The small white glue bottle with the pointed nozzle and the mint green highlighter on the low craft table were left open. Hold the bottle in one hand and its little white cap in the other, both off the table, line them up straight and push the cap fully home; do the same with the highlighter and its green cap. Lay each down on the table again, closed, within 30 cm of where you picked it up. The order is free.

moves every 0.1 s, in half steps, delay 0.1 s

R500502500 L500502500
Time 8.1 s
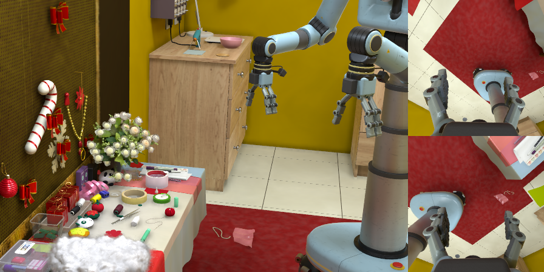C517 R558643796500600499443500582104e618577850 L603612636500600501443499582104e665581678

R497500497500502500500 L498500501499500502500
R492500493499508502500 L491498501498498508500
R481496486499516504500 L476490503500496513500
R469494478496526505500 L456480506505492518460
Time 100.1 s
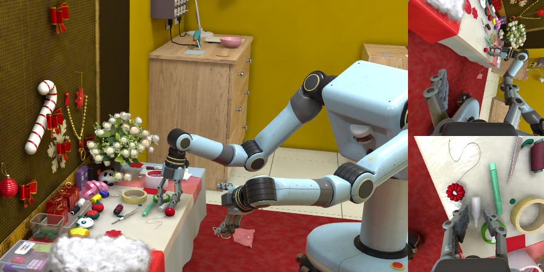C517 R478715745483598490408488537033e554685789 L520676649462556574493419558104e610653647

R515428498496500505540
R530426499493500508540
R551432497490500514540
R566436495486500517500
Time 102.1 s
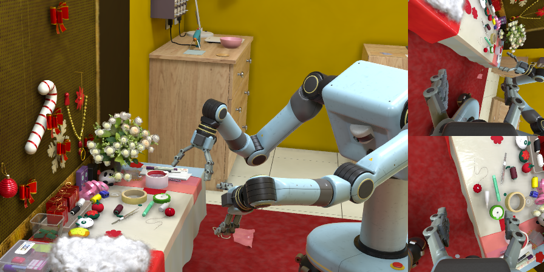C517 R497687744467591476411478539104e557686804 L520676649462556574493419558104e610653647

hold
hold
hold
hold
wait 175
done
